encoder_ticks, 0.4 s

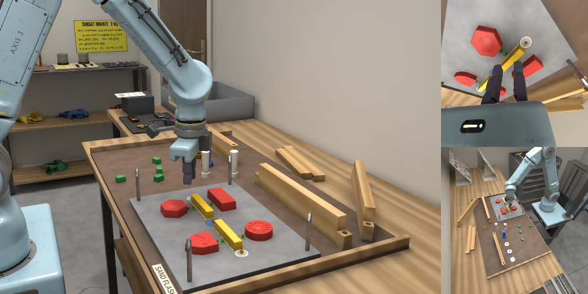R joints 4 20 0 122 -12 45 21, 463 -27 93, 0 0 -100, 59 81 0, 21. Torso joints 456. Base. Camera 162 -840 445, 39 86 -32, 91 -41 1
2094,2275,2050,3435,1915,2556,2285,21,456,0,0,2048

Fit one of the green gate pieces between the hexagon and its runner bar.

2046,2269,2148,3452,1869,2546,2123,21,456,0,0,2048
